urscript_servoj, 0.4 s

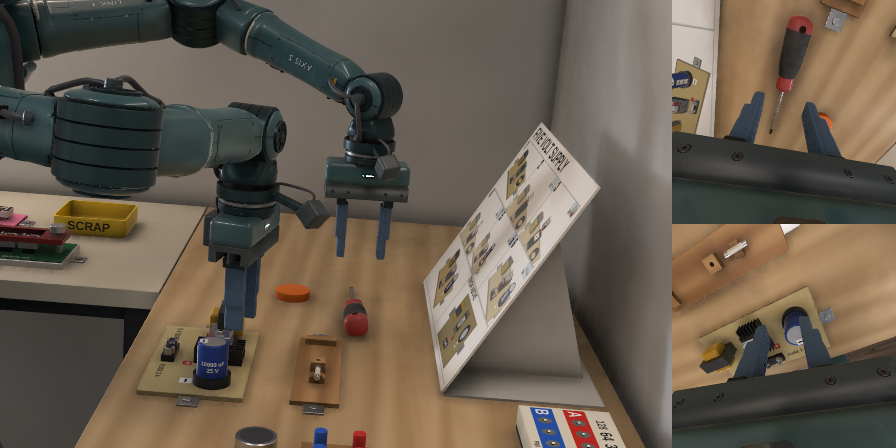R joints 90 37 -97 106 -91 83 -92, 431 -124 911, 0 0 -100, -31 -95 0, 35. L joints 102 15 -122 59 -64 73 125, 590 131 920, 0 0 -100, -100 3 0, 44. Torso joints 382. Base. Camera 425 -1329 1346, 8 96 -26, 99 -7 7
servoj([1.5763, 0.6378, -1.6987, 1.8577, -1.5969, 1.4487, -1.6052]) # right
rq_move(174) # right
servoj([1.7824, 0.2563, -2.1283, 1.0334, -1.1146, 1.2666, 2.1900]) # left
rq_move(154) # left
set_torso([0.382])
set_base([0.000, 0.000, 0.0000])

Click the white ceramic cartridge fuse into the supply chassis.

servoj([1.5862, 0.5490, -1.7027, 1.6461, -1.5644, 1.4442, -1.0878]) # right
rq_move(192) # right
servoj([1.7834, 0.2564, -2.1279, 1.0333, -1.1141, 1.2676, 2.1897]) # left
set_base([0.000, 0.000, -0.0001])
